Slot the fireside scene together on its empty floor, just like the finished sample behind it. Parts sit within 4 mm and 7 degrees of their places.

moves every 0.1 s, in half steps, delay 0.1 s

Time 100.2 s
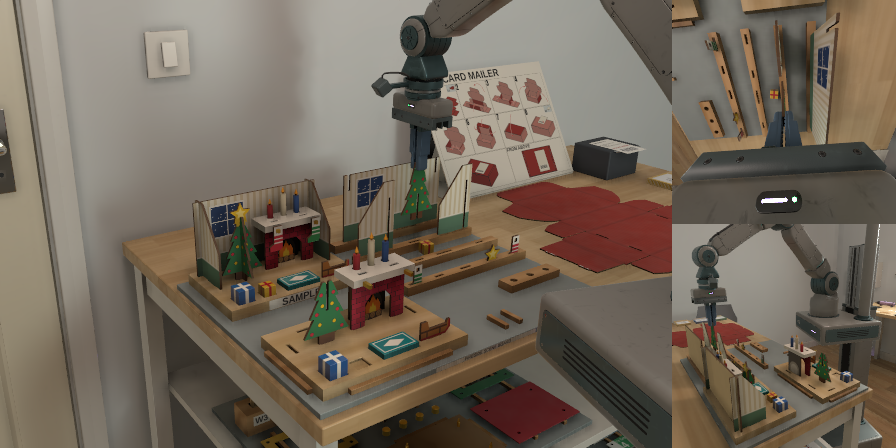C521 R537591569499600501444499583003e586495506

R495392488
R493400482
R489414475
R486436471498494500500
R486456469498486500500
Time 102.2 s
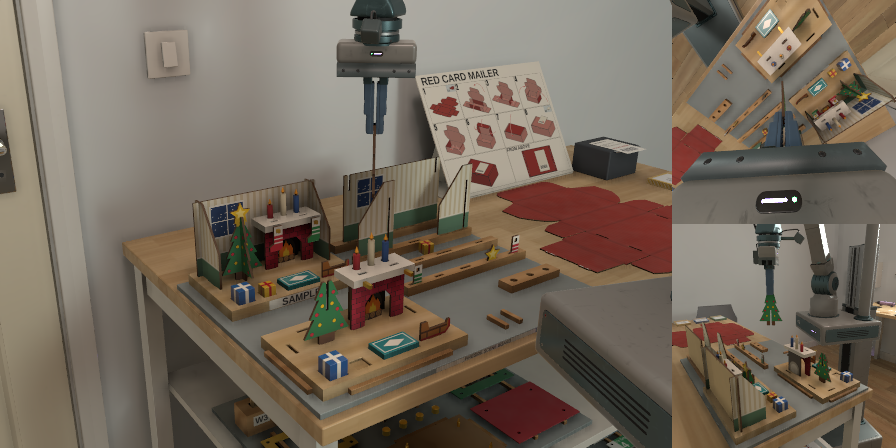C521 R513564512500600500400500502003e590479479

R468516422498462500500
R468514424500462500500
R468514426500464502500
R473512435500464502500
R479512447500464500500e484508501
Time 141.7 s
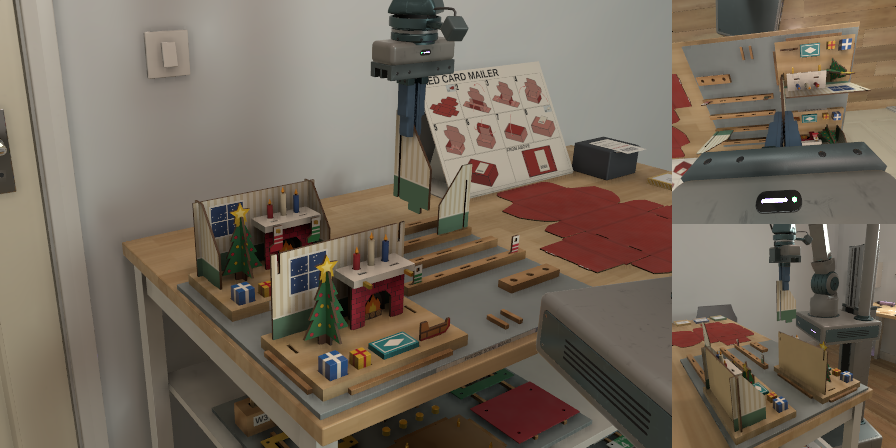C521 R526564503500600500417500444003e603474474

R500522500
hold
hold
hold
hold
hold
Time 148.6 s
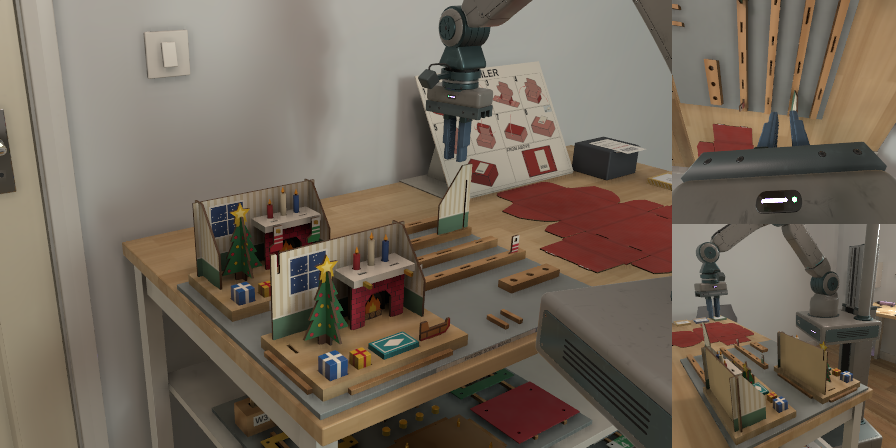C521 R555590573499600500429500571016e596491507

R516504541502522500500
R516510537500512500500
R512518529500506500500
R507528518
R502538506e501516518
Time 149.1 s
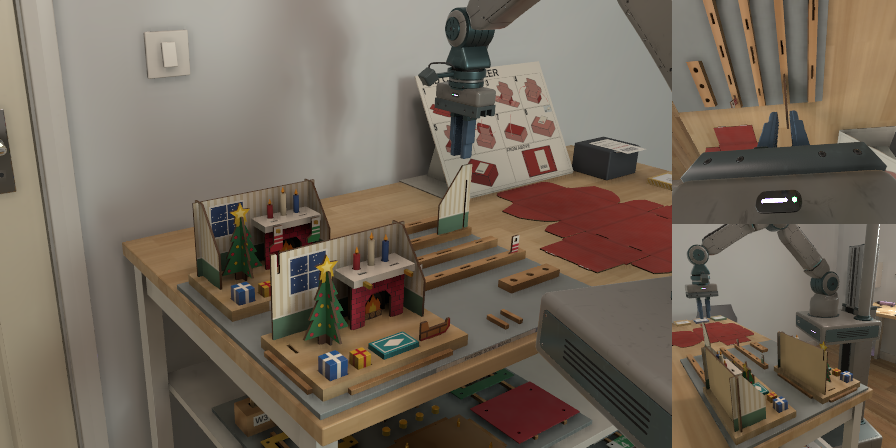C521 R559593584499600500444500583016e595496512

R500542500
R500542500
R500536500
R500526500
R500514500
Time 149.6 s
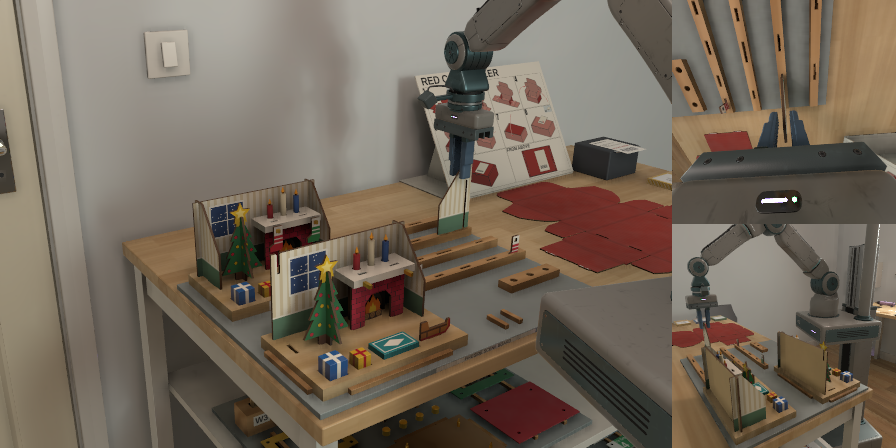C521 R559603585499600500444500583016e594501516

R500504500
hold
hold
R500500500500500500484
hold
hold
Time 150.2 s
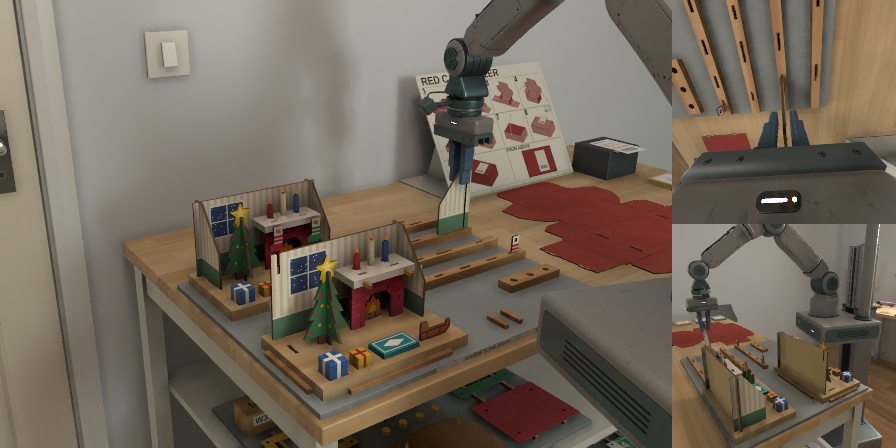C521 R559605585499600500444500583007e594501517

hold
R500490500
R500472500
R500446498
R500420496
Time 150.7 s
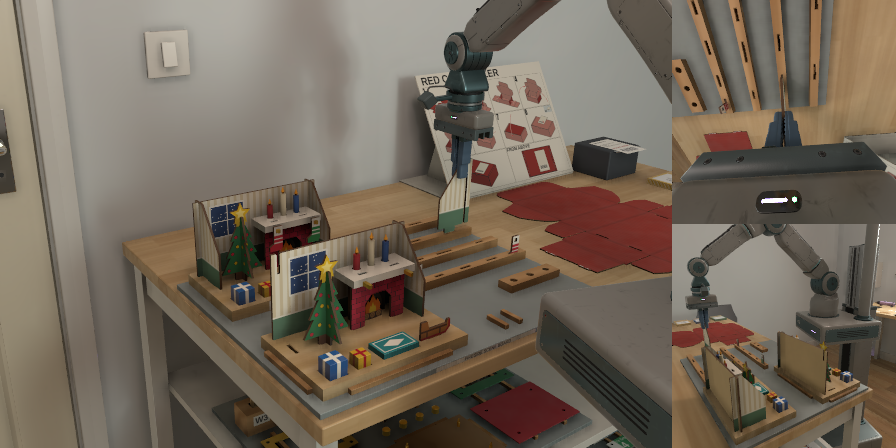C521 R559601585499600500444500583003e594500516

R493408486
R483410475
R476428467500496500500
R476452465500490500500
R476470461498482500500
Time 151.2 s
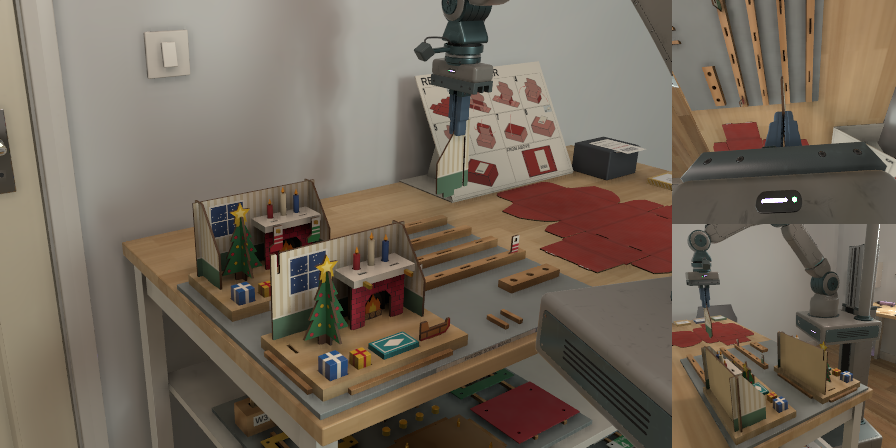C521 R555579579499600501442499581003e596492507

R472478455498472500500
R463482444500466500500
R452484426500466500500
R444486417500466500500
R442484413500464500500
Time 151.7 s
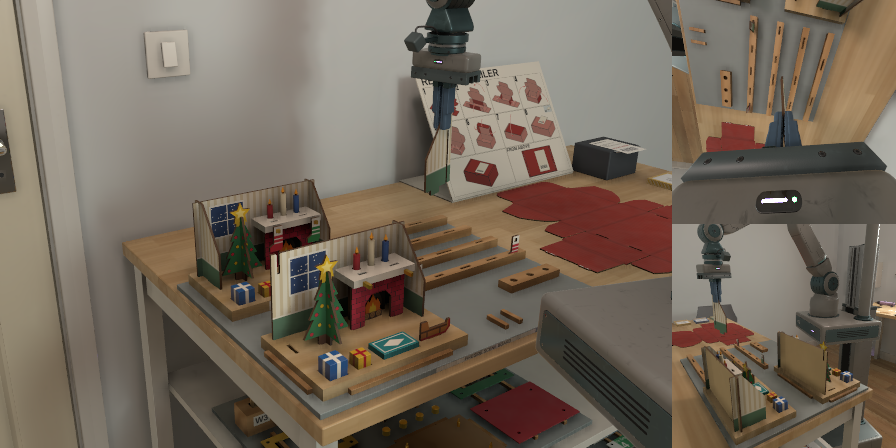C521 R544574563499600500422499562003e596486499

R442484413500464500500
R441486411498464500500
R441486411498464500500
R442486413500466500500
R442484413500466500500
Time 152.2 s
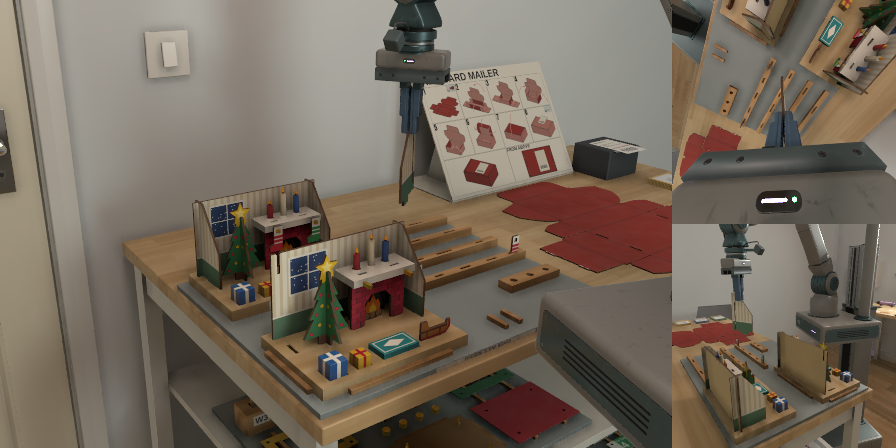C521 R528570539499600500405500533003e594482489

R442484413500464500500
R442484413500464500500
R442486413498464500500
R442486413498466500500
R442486413500466500500
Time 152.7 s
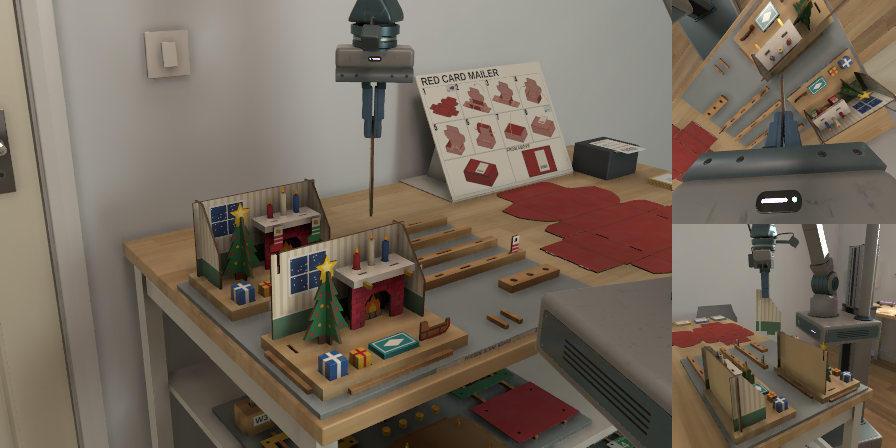C521 R512566515500600499400500499003e590481482

R441484411500464500500
R441484411500464500500
R442486415500466502500
R446488419500466502500
R452488430500466500500
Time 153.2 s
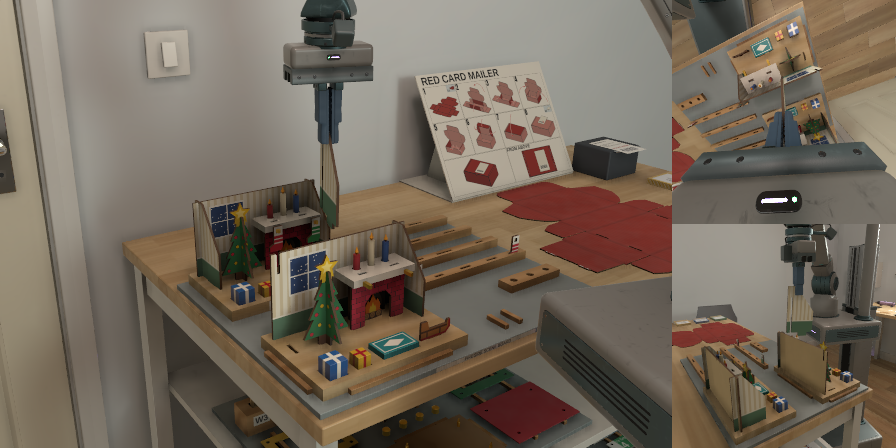C521 R495562492499600500406499467003e581484477

R463492444500466500500
R470498453498470500500
R472504457498480500500
R472518459500490500500
R476538465e474518499
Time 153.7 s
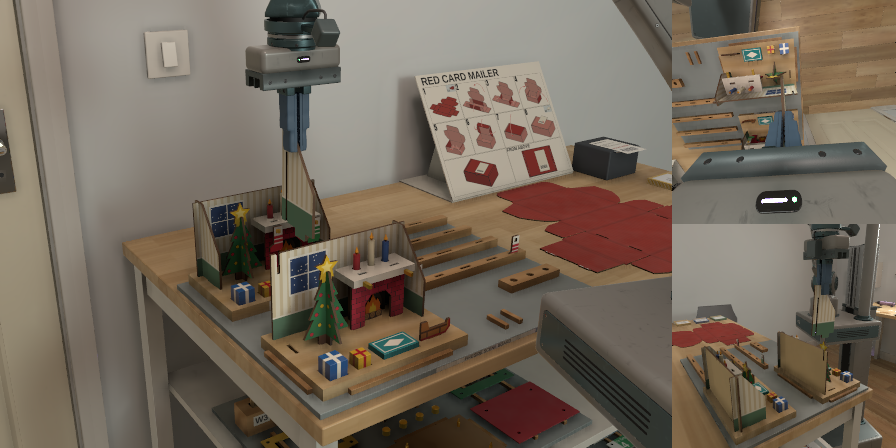C521 R486561478500600499417499444003e573488475

R485544477
R496536492
R500520498
hold
hold
